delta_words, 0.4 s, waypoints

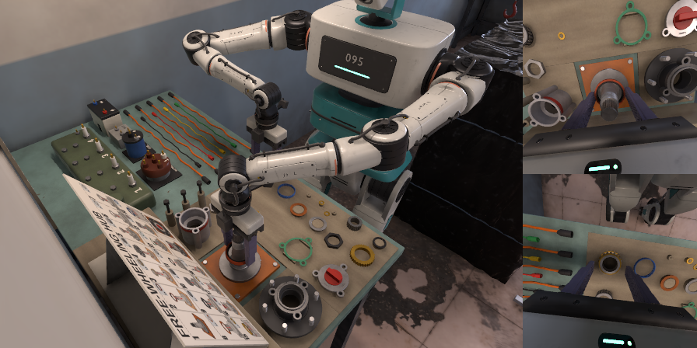R 18 746 839, -1 100 0, 69 0 -72, 74. L -50 724 500, 1 100 0, 69 0 -72, 71. Base. Camera 1602, 1 68 73, 100 -1 0

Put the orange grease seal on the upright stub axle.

R right 0 L down 34 tipaway 0 close 10
